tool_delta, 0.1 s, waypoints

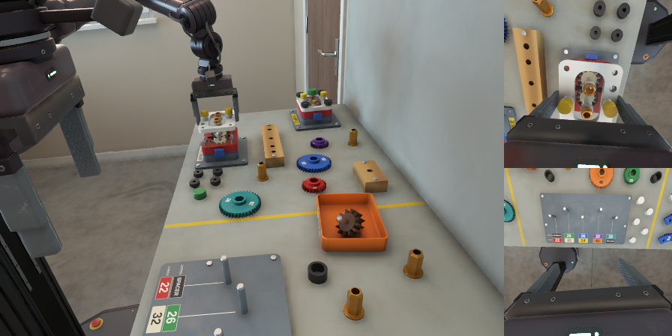R -180 156 253, 0 100 0, 14 0 -99, 110. L -134 354 942, 0 100 0, -100 0 -3, 102. Base. Camera 470, -4 49 87, 100 9 0

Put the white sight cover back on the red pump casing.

R500500500500500500500 L500500508500500500488 B500500500
